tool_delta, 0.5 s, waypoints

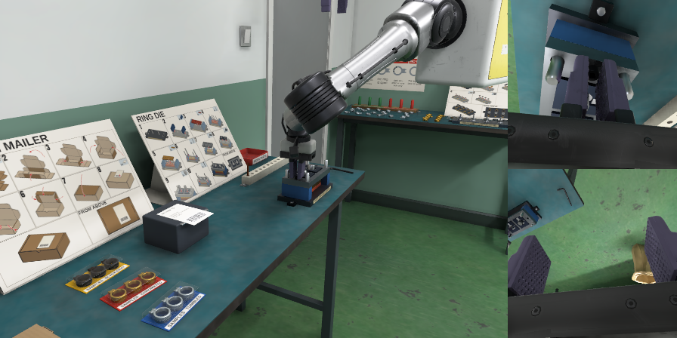R 318 -123 1689, 0 100 0, 73 0 68, 94. L 131 378 1133, 0 100 0, -92 0 39, 12. Base. Camera 1271, 0 31 95, 100 0 0

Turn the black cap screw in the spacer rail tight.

R500500500 L500500500500500611488 B500500500
